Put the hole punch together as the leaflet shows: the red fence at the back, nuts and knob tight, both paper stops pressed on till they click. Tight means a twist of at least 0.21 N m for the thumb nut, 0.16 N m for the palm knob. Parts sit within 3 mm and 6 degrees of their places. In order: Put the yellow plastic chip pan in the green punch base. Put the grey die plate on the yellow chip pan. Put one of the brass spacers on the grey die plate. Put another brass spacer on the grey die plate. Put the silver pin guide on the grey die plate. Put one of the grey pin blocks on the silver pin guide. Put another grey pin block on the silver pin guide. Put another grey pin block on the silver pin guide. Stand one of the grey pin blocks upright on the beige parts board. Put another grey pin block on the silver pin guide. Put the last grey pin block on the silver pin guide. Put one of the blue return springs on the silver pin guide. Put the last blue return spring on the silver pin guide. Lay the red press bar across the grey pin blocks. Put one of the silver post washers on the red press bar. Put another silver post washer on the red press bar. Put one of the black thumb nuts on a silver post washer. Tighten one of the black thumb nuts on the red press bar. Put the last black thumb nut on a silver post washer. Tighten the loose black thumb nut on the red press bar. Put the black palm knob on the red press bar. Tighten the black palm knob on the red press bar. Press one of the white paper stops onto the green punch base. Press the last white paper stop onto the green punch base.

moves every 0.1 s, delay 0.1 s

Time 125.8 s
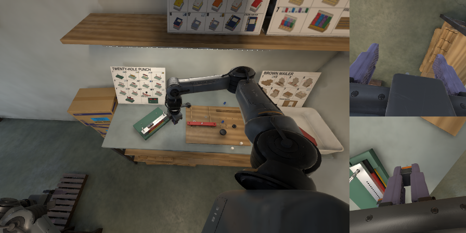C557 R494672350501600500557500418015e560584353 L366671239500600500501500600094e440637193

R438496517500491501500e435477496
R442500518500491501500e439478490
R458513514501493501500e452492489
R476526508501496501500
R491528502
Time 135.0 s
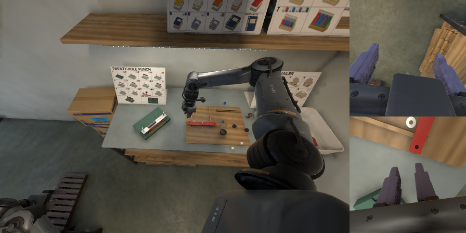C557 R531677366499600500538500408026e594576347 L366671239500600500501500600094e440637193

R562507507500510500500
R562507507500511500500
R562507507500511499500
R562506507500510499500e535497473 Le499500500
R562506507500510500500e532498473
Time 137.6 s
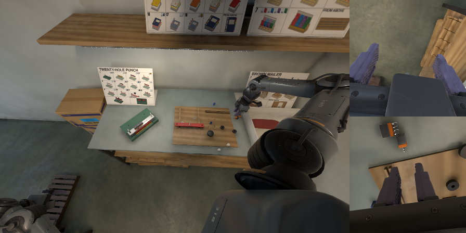C557 R617686375500600500489500401026e630570318 L366671239500600500501500600094e440637193

B489490500
hold
hold
hold
hold
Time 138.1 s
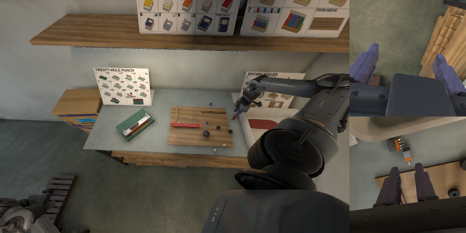C557 R617687375500600500489500401026e630570318 L366670239500600500501500600094e440637193

hold
hold
R501503500500500504500
R503506499500499508500
R505509499501498512500
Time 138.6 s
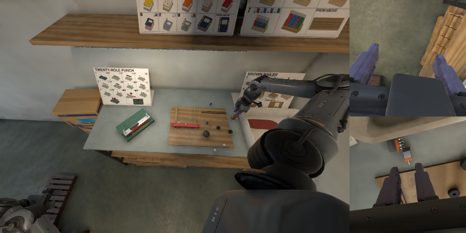C557 R618688375494600500490499401026e630571317 L366670239500600500501500600094e440637193

R506512499502498514500
R503518499502498512500
R499523499501499509500
R495525500
R495523501
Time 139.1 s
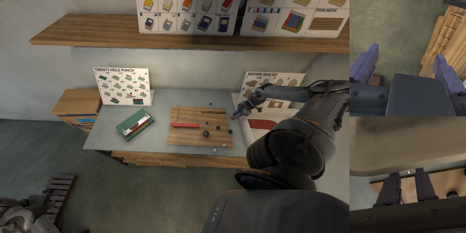C557 R618698374475597502492500400026e629577318 L366670239500600500501500600094e440637193

R495518501
R497512500500500500500
hold
R500501500
hold
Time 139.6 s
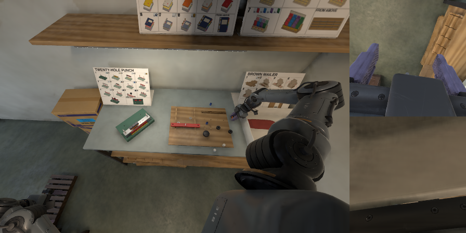C557 R617704374475597502493500400026e627580321 L366670239500600500501500600094e440637193

R500500500500500500474
hold
hold
hold
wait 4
R501488500500500497500
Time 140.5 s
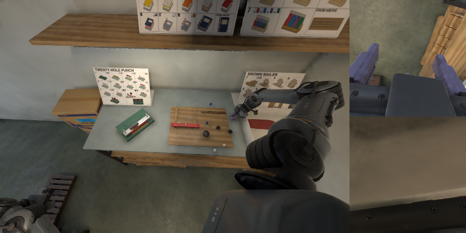C557 R617704374475597502493500400015e627580321 L366670239500600500501500600094e440637193

R500475499500499494500e509486490
R492466495500495492500e511480488
R480464490499489492500e508479491
R462476483499480493500e502485498
R447491477498473497500e495492508
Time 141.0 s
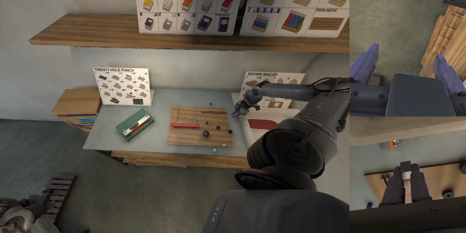C557 R611689371487599500504500400015e631571316 L366671239500600500501500600094e440637193

R439499473497471499500e490497515
R439500473498471499500e487500518
R440500473498470500500e484502521
R441500472497470501500e478505523
R441500473497470502500e476507526
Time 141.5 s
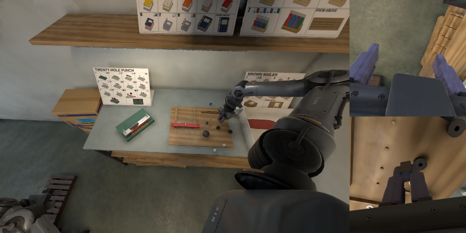C557 R578688357493599490557496418015e623571326 L366670239500600500501500600094e440637193

R440500473497471502500e470509528
R440500473496471502500
R441499474496471503500
R441499473496471503500
R444501474496472504500
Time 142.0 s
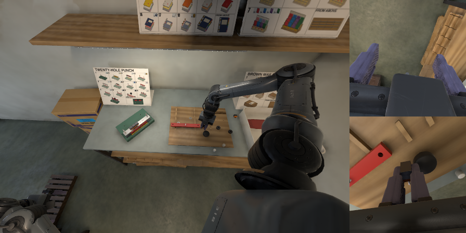C557 R545688343496598481592496462015e602576343 L366671239500600500501500600094e440637193

R453507479497477504500
R465514484498483503500
R480517491499491502500
R492515497499497501500
R499509500
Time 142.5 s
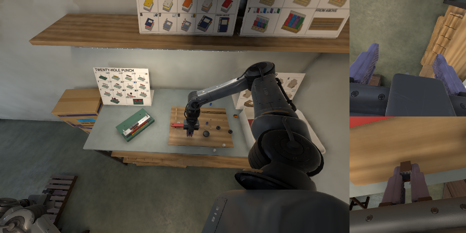C557 R526694334499597476600500493015e585582350 L366670239500600500501500600094e440637193

R501503500500500500500
hold
hold
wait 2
R500505501
R500511501500499500500
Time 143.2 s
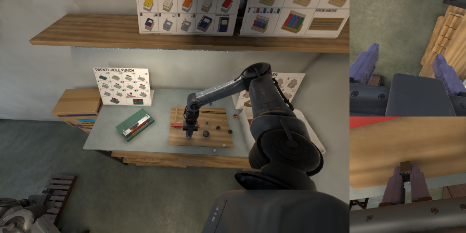C557 R526696334499597476600500494015e584583350 L366671239500600500501500600094e440637193

R500513500
R500511500
R500508500
R500504501
R500502501
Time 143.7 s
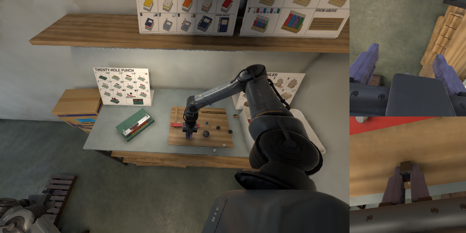C557 R526702334499597475600500495015e582585350 L366671239500600500501500600094e440637193

hold
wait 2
R500500500500500500515
R500500500500500500511
hold
hold
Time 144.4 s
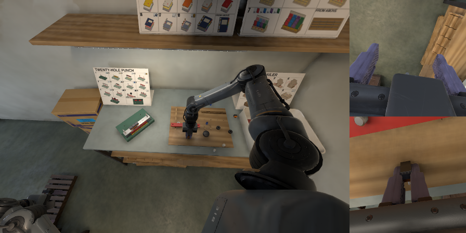C557 R526702334499597475600500495022e582585350 L366671239500600500501500600094e440637193

hold
hold
hold
hold
hold
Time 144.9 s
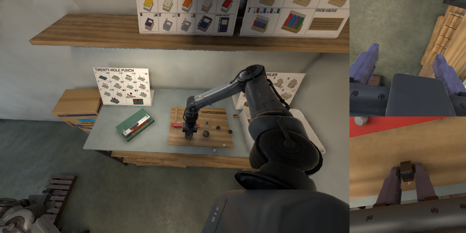C557 R526702334499597475600500495026e582585350 L366671239500600500501500600094e440637193

hold
R500495500501500500500e500494501
R500485501504500500500
R500475504504500500500
R501467507502500500500
R500471511496500500500
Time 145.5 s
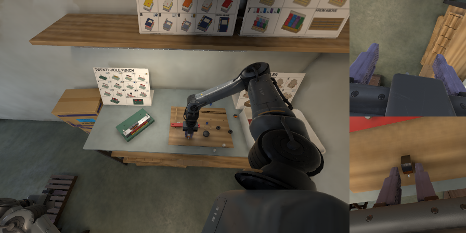C557 R526694335499598480600500494026e587580349 L366671239500600500501500600094e440637193

R501485514488500500500
R500495515482500500500
R501498514481500500500
R500498513483500501500
R500499511486500501500
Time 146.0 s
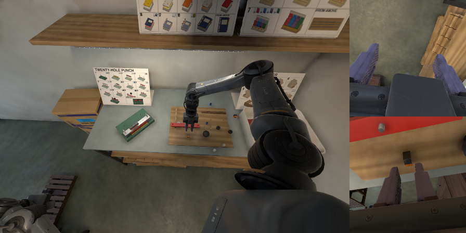C557 R526687343498589455600499494026e582581351 L366670239500600500501500600094e440637193

R500499508490500501500
R500499505493500500500
R501499503496500500500
R500500502
hold
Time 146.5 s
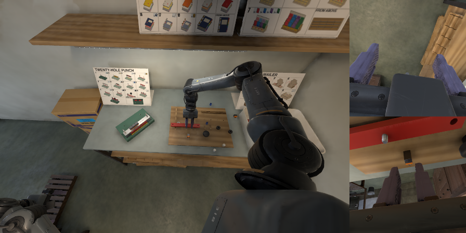C557 R526687346497582443600500494026e576582352 L366670239500600500501500600094e440637193

hold
hold
R500510493
R500521487499500500500
R499525483
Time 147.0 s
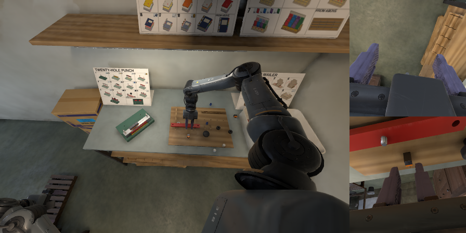C557 R526691343497582442600500495026e575584352 L366671239500600500501500600094e440637193

R499522484
R499516488
R500511492
R500508495
R500507495
